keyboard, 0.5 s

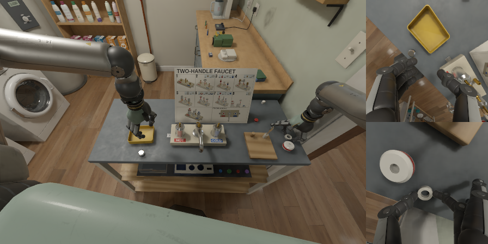R 573 662 405, 1 100 -1, -48 1 87, 30, tips 0 -28 144, 23 93 137, 0 19 145, -23 90 139. L -164 512 351, 0 100 1, 69 -1 73, 42, tips 0 31 144, 23 -29 146, 0 -29 146, -23 -30 146. Base. Head 11 53. Camera 678, 0 80 60, 100 0 0

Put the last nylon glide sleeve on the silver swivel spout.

R> d1 r5 i1 j1 x16 index 0 0 -1 middle 0 -3 0 ring 0 -2 2
